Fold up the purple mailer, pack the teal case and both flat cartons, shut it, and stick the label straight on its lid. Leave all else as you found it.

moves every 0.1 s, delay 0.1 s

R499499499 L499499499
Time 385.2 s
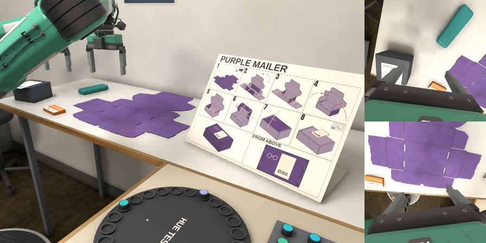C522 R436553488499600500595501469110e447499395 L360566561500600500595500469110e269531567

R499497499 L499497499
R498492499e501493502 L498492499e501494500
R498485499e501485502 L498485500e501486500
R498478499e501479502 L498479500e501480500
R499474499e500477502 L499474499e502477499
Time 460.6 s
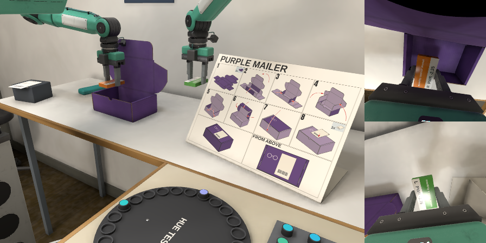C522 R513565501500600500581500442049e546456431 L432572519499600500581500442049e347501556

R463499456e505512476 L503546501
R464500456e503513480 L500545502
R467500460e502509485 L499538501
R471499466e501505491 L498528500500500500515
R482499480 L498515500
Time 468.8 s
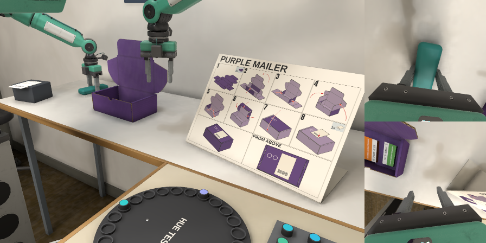C522 R482557474500600500600500490061e547458423 L390596586500600500573500432054e316493556

L500479500
L500473500
L500475499
L499483499
hold
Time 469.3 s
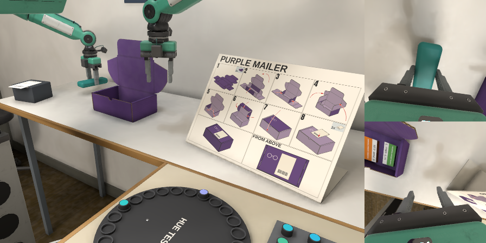C522 R482557474500600500600500490061e547458423 L390586586500600500573500432053e313488557

hold
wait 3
L500499499
hold
hold
L497479493500508500500
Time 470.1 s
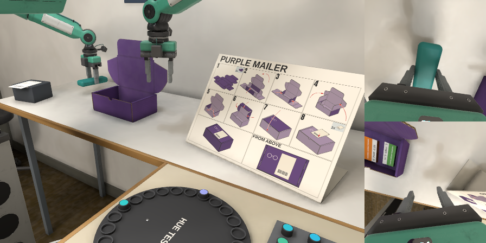C522 R482557474500600500600500490061e547458423 L390586586500600500573500432053e312488557

L495459487500516500500
L492450480500520499500e478475500
L489456472500520500500e477476498
L485471462500519500500e477482495
L484486455500519500500
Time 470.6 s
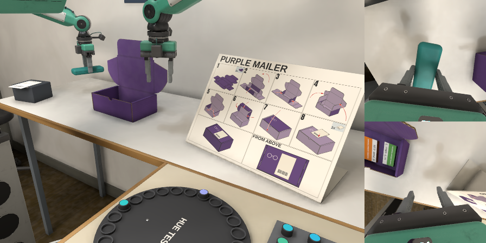C522 R482557474500600500600500490061e547458423 L387569578500600500554500416053e303479557

L486496450499520500500
L493500449499520501500
L509502452500520501500
L527500458500519500500
L539499464500519500500e538513514
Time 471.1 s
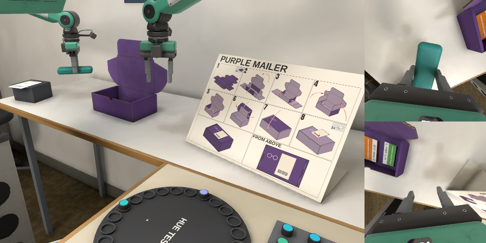C522 R482557474500600500600500490061e547458423 L383566554500600500521500402053e296477554

L544498469499519500500e545511516
L546497471499520500500e549511515
L545497471500520500500e551511512
L545498470500519500500e553511509
L545498470500519500500e554509507
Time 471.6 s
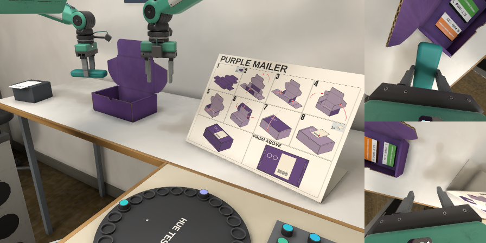C522 R482557474500600500600500490061e547458423 L405565537500600500486500401053e319484561

L545498471500520499500e555508504
L545497472500520499500
L544499471500519500500
L543502471500518500500
L537516476500512500500
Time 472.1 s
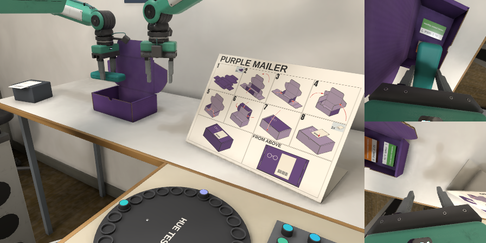C522 R482557474500600500600500490061e547458423 L428565522500600500452500412053e347488562

L529532482500506499500
L516545490e521524485
L505550497e510523486
L499546501e504521488
L497536501500500500510
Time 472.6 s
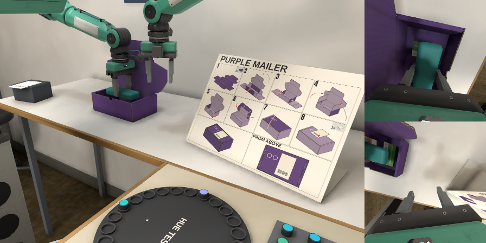C522 R482557474500600500600500490061e547458423 L442582514500600500442500419053e363498555

L498519501
hold
hold
L498496499
L498479499
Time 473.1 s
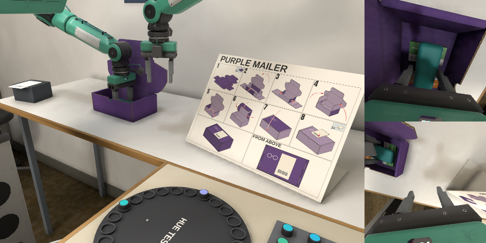C522 R482557474500600500600500490061e547458423 L441592514500600500442500419063e363503552

L498460499
L495450500
L490451501e491475514
L480457505e482475515
L473465508e474478514
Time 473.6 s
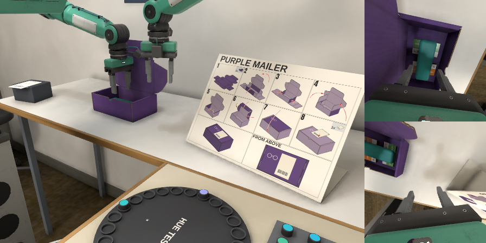C522 R482557474500600500600500490061e547458423 L439571515500600500442500419063e358491559

L478480505
L490492502
hold
hold
hold
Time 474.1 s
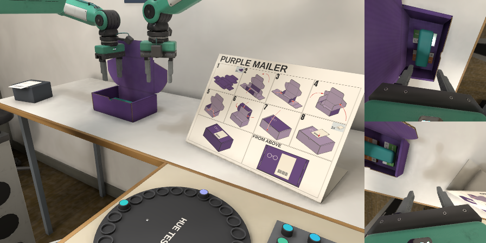C522 R482557474500600500600500490061e547458423 L432564517500600500442500419063e353488561

hold
L498500500
hold
L498500500
hold
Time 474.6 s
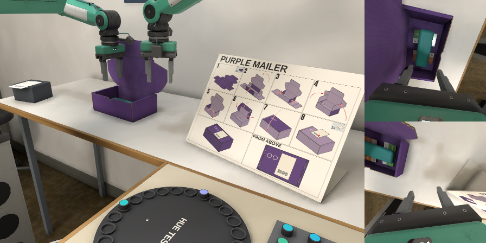C522 R482557474500600500600500490061e547458423 L432564517500600500442500419063e353488561

hold
hold
B493501500
B482502500
B468504500
B456506500
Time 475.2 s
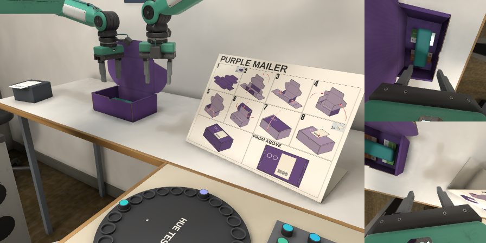C522 R480558471500600500600500490061e546458421 L430565514499600499442499419063e351488559

B446507500
B439508500
B435508500
B435508499
B438508499
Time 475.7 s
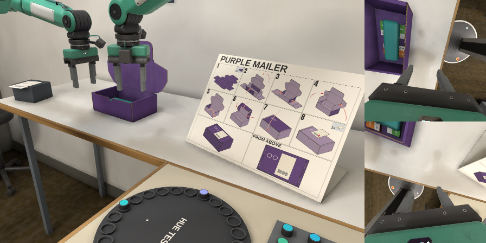C522 R460557446500600500600500490061e528458398 L411564489500600500442500419063e334488536

B443507500
B450506500
B461505500
B474504500
B488501500
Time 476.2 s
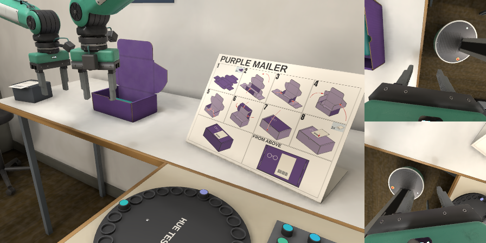C522 R444557425500600501599500490061e511458376 L395564468500600500442500419063e317488514

hold
hold
hold
hold
hold
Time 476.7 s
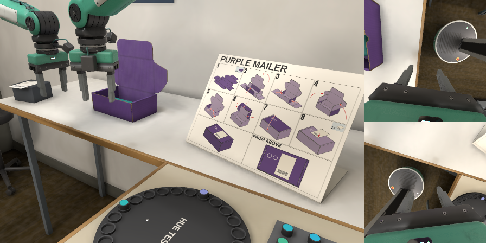C522 R445557425500600500599500490061e509458374 L395565468499600500442499419063e315488512

hold
hold
hold
hold
hold
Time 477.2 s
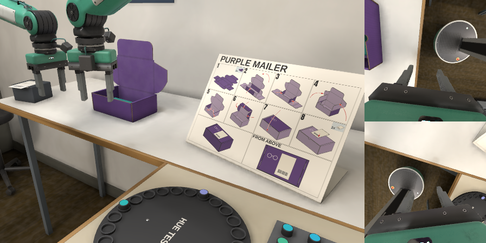C522 R444557424500600500599500490061e509458373 L394564468500600500442500419063e315488512

R510497517506495501497 L499495520498497495500
R521496536511491503496 L501492542496494490497
R527495546514489503500e502493489 L501490556495492487500
R527494547514489503500e502493491 L501490556495492486497
R527494546514489503500e501496494 L502490554495492486500
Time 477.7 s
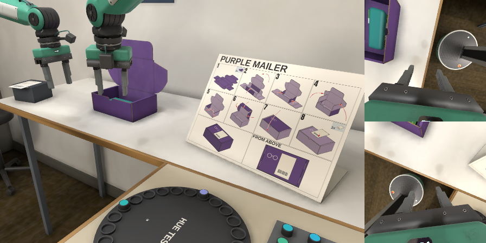C522 R453556439495599515600504503057e510457370 L395562484513599494449502414057e303486513

R527495545515489503497e501497496 L502490553495492487500
R528495544515489503496e500497501 L502490553495492487500
R528494545515489503497 L503489554495491486497
R527495545514489503500 L502490553495491487500
R526495544514489503500 L502490554495492487497
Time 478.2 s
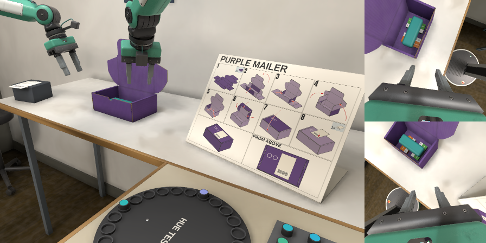C522 R468554462484591537597507524051e510455368 L398557513537592488463503407054e287484513

R526495545514489503500 L504490554495492487500e495504497
R525496545514489503497 L506491553495492486497e502507498
R524496546514489503496 L512491552495492486500e511511498
R521498546514489503500 L518493550495492487500e522515499
R517499548510492502500 L530497543497494491500e539514501
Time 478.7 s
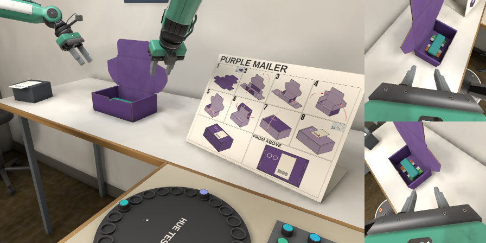C522 R482552487471579554590504544047e509462374 L402552541559579486477500403048e285487511

R512501545505496501500 L536500534499497495500e550510502
R505500530 L527500518500499498500
L510499505500499499497
R497498498501500499500
hold
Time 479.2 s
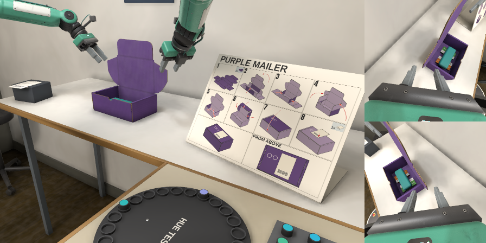C522 R487553502466575557587502549047e505473384 L414553554565574487482499402045e300491511

hold
hold
hold
hold
hold
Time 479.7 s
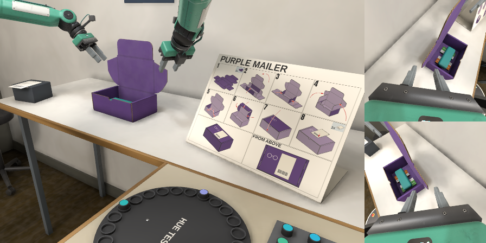C522 R487553502467574558587501549047e505473384 L414553553565575487482499402045e300491511

hold
hold
R499498500 L499498499
hold
R498498500
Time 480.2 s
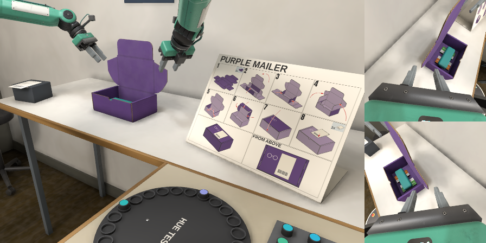C522 R487553502467574558587501549047e505472384 L414552553565574487482499402045e300491511

hold
L499498498
hold
R496505503 L505504498
R491515512 L514515496
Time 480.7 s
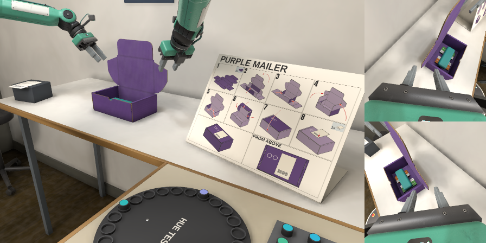C522 R487553502467574558587501549047e505472384 L414552553565574487482499402045e300491511

R486524519 L522523494500500501500
R484527522 L525525495500500501500
R485520512500500500465 L516518492500500500466
R487509495 L500508486
R490500486500502500461e503495497 L490500486500498500465
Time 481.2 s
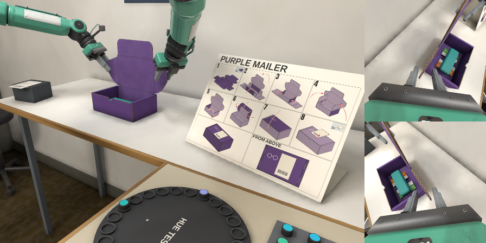C522 R480564510466575557587502549028e499480393 L424563550565575486481498402024e312496509

R492497489500505500500 L491497489500496500500
R497498494500510500500 L494498495501491500500
R496500496499515500500 L497500496501485501500
R494501497499517500500 L498500496500484501500e490491504
R494500498499513500500e492455533 L497499496500487500500e494491505
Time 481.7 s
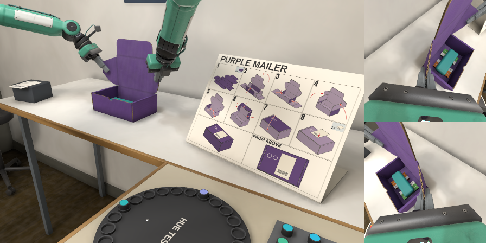C522 R476564506475574562594502535002e501473393 L422562545566575496496499400002e304495509

R496500497499509500500e488460533 L498499497501491500500
R493501495498506501500e494485515 L499499498500492500500
R493501494498506501500 L499499497500492501500
R494500495499510500500e509535476 L500498495501491501500
R494500495500515500500e507548470 L501499492501487500500
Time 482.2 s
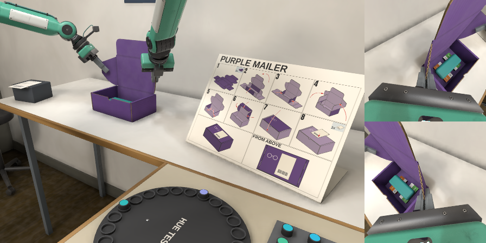C522 R474564506485575564598502521002e500460401 L421563543565575507512498401002e301491511

R493500496500518500500e500550477 L501499491501483500500
R492499497501520499500e495542485 L501499490501481500500
R492499499501520499500e492534494 L502500490501481499500
R491500500502519499500e490528501 L502501491502481499500
R491500500502519499500 L503501490502481499500
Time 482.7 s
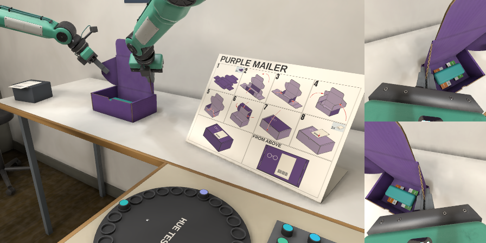C522 R471564505508574566599500488002e500483389 L422563539560575528543500410002e300495509

R490500500503519499500 L504500490502481498500
R490500501504519499500 L504501490503482498500
R489501501504518499500 L505501490503482497500
R489501502505518499500 L505502490503482497500
R488501502506518499500 L506502489504482496500
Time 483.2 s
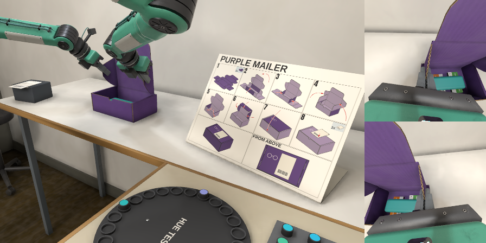C522 R467565505534570563589499454002e493495393 L424563535549570552572501431002e304508502

R488502502506516498500e480518515 L506503489504484496500e520518486
R490502502506512499500e484513513 L506503491503488496500
R491501502505509499500 L506503492502492497500
R491501502504507499500 L505503492502493497500
R491502501505506498500 L504504492503494496500
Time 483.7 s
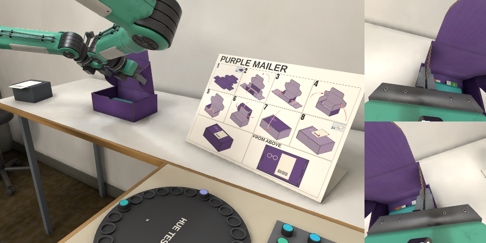C522 R464566506553563557572502431002e485504399 L425564533538563568588498452002e311517495

R491506498510502495500 L502507491508497494500
R491510495514499491500 L499511489513501491500
R491512493515496488500e491515493 L497513489516505491500
R492512493513494488500e492512495 L496514490516507492500
R494510495509493489500e495509496 L497512492513507495500
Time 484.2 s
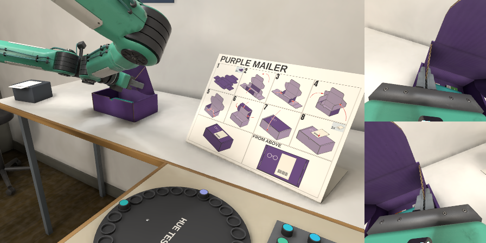C522 R461570504562541567570508429002e479512398 L424568530543541580589494455002e310525488

R495509497506493491500e496507497 L498511494510507497500
R496508497505493491500e498504498 L499510495509507498500
R496507498503493492500 L499509495507507499500
R496505499
hold
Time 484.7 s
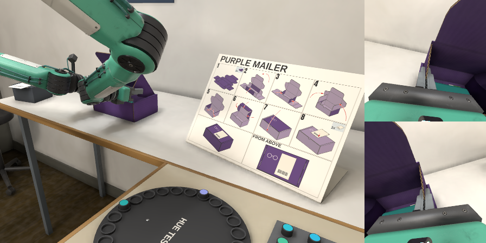C522 R461574501561521577578505437002e478516395 L422571529553521582584497447002e305528484

hold
R496502501498498499516 L502504496
hold
hold
L500503497499502502500
R497498496
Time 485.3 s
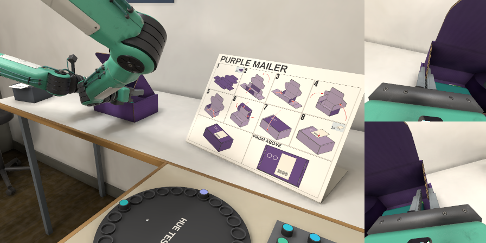C522 R460574502560522577578504438018e478516395 L422572529553521582584497446002e305528484

R489495486
R486492476499499500500
R497489472496496500500
R512487475492493498500e529478479 L500503498
R518487481489490497500e532470481
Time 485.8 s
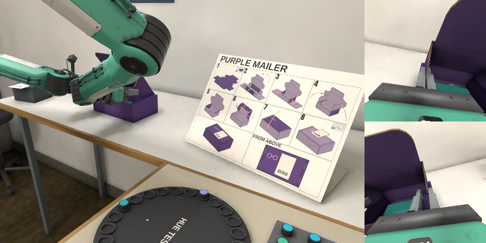C522 R457572494558524578580502440018e481515389 L422572528555521581583497445002e305528484

R516489485487488497500e530467483
R515489486486487497500
R516489485486487497500
R518488484486488497500
R521486484485489496500
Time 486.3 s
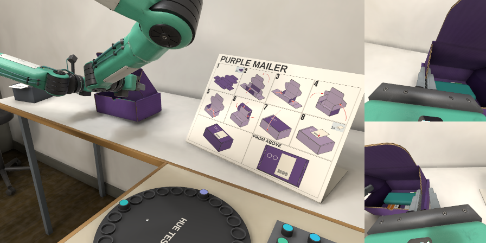C522 R463566488540540583592488462021e496499380 L425571525559521578581496441002e305528484

R523483485485490495506
R512481493486487497506
R510480500486488497500e514457502
R508479504486487497505
R506478507485487497500
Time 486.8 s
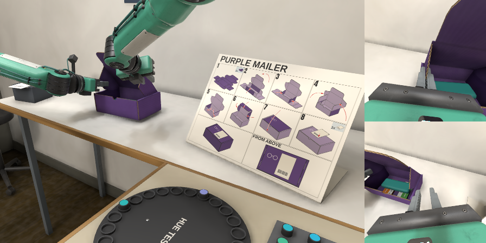C522 R472558482525559577596476487024e506479374 L423571528555521581583497444002e305528484

R505478509485487497505
R503478511486487497500
R502479512486487498505
R501479512486488498500e492452528
R499480513486488497506e489459529
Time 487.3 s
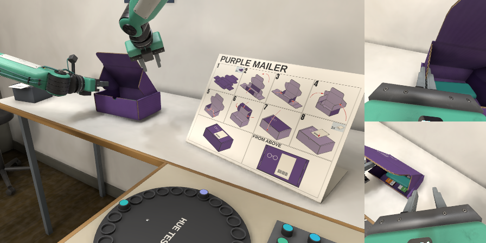C522 R475547487511576564595472517039e507455383 L423571528555521581583497444002e305528484

R496482515485487497500e486467531
R492484517485487497505e485474530
R487487518486487497500e485487530
R483491518486487497505e485498530
R481495517485487497500
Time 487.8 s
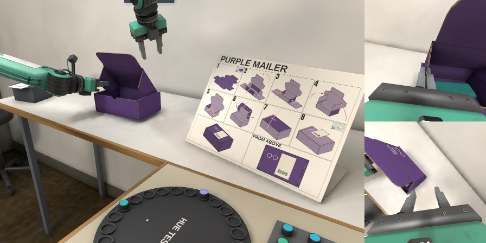C522 R473538496502589545586475544050e501439397 L423571528555521581583497444002e305528484

R479499516485487497506
R478500517486487498500
R477502516486487498505
R478503515486487497500
R477503515487487497500e469510538
